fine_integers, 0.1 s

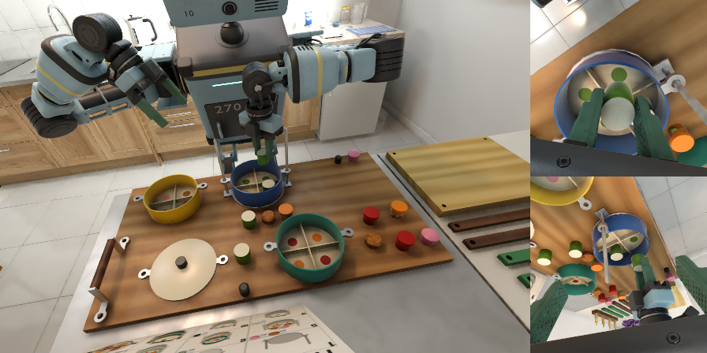R 353 -184 1138, 16 49 -85, -95 31 0, 110. L 386 32 986, 0 0 -100, 72 70 0, 30. Base. Camera 973 -30 1410, -75 8 -66, 16 98 -7
35346,-18389,113797,-15706,21533,4368,11000,38559,3244,98579,12182,28946,9,3022,0,0,0

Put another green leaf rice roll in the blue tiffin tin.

35342,-18389,113732,-15709,21541,4373,11000,38558,3244,97880,12182,28946,9,2839,4,0,-1
